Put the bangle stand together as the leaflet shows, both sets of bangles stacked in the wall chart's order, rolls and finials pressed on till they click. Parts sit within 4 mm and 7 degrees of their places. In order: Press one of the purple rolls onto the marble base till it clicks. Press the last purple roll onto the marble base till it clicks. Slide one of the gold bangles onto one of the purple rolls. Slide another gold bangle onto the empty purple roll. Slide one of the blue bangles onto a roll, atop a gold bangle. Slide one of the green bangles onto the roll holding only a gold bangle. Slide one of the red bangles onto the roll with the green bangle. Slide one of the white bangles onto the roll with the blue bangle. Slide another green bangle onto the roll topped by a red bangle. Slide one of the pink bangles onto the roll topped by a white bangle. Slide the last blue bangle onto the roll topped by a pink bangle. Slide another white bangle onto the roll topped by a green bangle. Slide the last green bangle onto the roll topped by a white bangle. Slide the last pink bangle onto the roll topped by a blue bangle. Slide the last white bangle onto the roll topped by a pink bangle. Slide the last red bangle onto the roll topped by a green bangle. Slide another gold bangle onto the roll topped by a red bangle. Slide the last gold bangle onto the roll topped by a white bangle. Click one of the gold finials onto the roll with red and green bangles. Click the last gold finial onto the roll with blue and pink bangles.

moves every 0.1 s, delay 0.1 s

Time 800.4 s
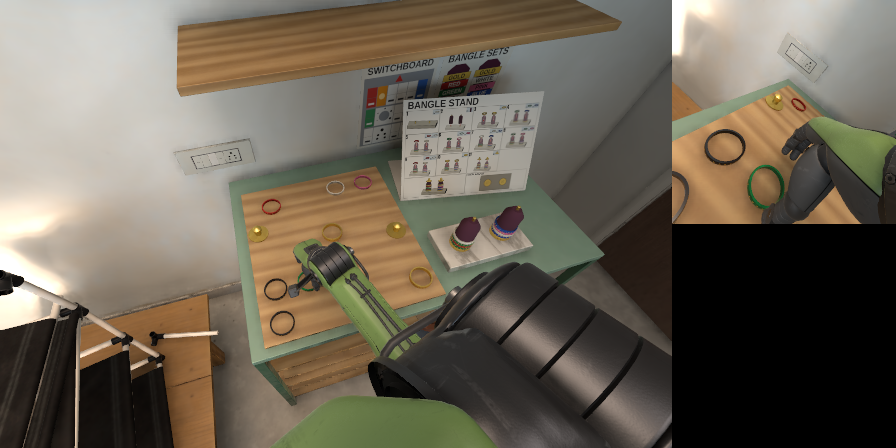C553 R483674340500600501454499589074t514502625i521591626m504591626r487592621e543636264 E463553

hold
R500501500t501503500i500497500m500497500r500497500
R500506500t501502500i500499500m500499499
R499511500t501506500i500497500m500498499
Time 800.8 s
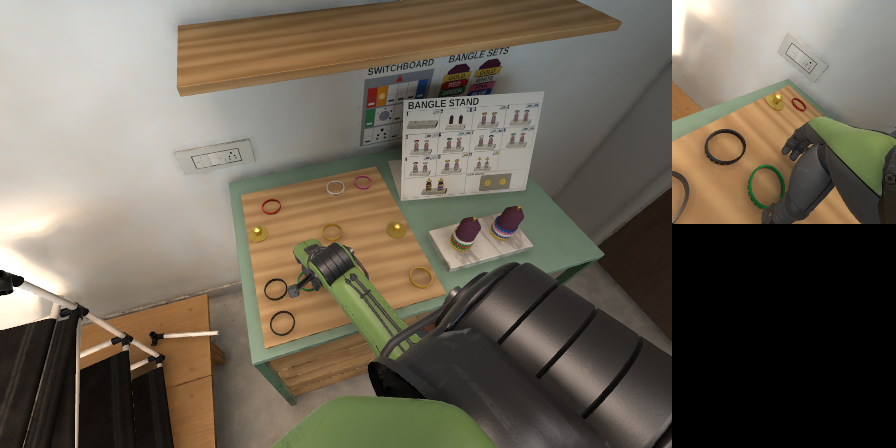C553 R483675340500600501454499589071t515504625i521590626m504590626r487590621e543636263 E463553

R498515500500499500500t500501500i500500499
R499517500t500505500i500497500m500498500r500495500
R500516500t500505500i500494500m500493500r500492500
R500512500t500501500i500497501m500496501r500495500
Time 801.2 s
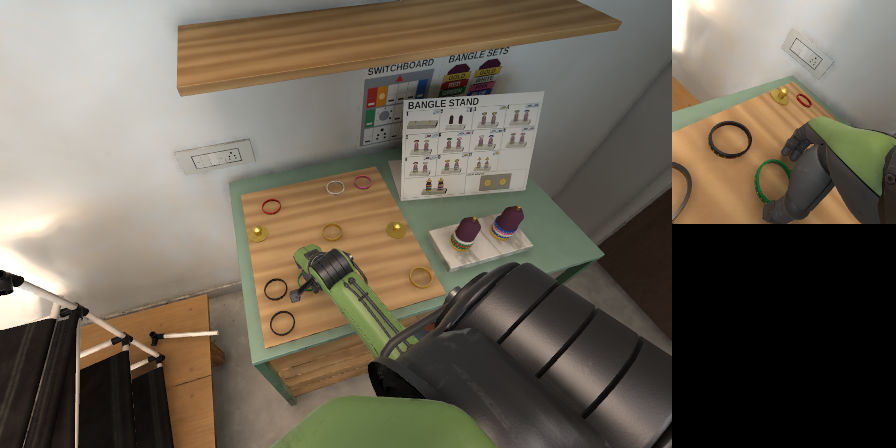C553 R483681340500600501453499588064t515508625i521588625m504588625r487586621e542636263 E463553

Rt500503500i500496500m500498500r500496500
R500504499t500507500i500496500m500499500r500497500
hold
Rt501508500i500496500m500498500r500498500
